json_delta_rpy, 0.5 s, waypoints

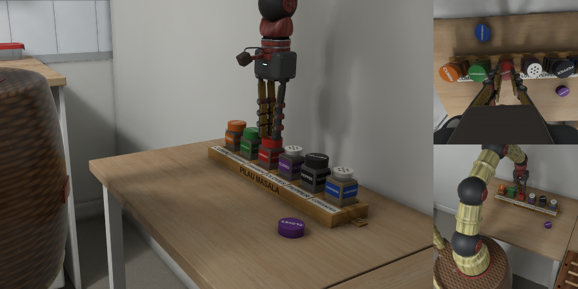R 621 248 116, 0 0 -100, 36 -93 0, 22. Base. Camera 325 -761 416, 16 94 -31, 99 -16 1

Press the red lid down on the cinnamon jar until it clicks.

{"arm": {"position": {"x": 18.4, "y": 29.2, "z": 33.3}, "rotation": {"roll": 0.0, "pitch": 0.1, "yaw": -0.2}, "grip": 0.47}, "base": {"forward": 0.2, "left": 0.1, "turn_left": 0.0}}
